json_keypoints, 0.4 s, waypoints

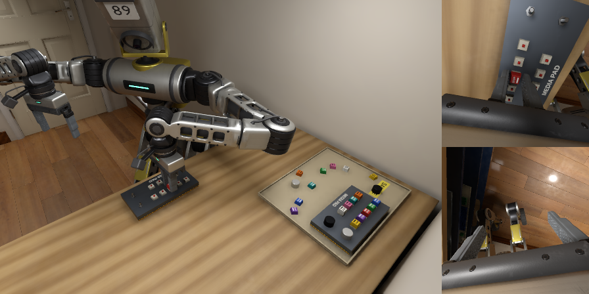R 306 -175 138, 0 0 -100, 0 -100 0, 110. L 322 200 39, 0 0 -100, -51 -86 0, 24. Base. Camera 775 509 563, -76 -26 -59, -32 95 0
{"right": {"points": [305.9, -174.9, 258.0, 305.7, -109.6, 138.2, 305.7, -239.6, 137.9]}, "left": {"points": [321.4, 200.2, 159.2, 310.7, 181.3, 39.2, 332.9, 219.1, 39.3]}, "base": [0.0, 0.0, 0.000]}

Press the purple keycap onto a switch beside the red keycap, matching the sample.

{"right": {"points": [306.1, -174.7, 258.1, 305.9, -109.5, 138.2, 305.9, -239.5, 137.9]}, "left": {"points": [320.9, 209.1, 178.2, 310.7, 190.1, 58.2, 332.2, 228.3, 58.3]}}
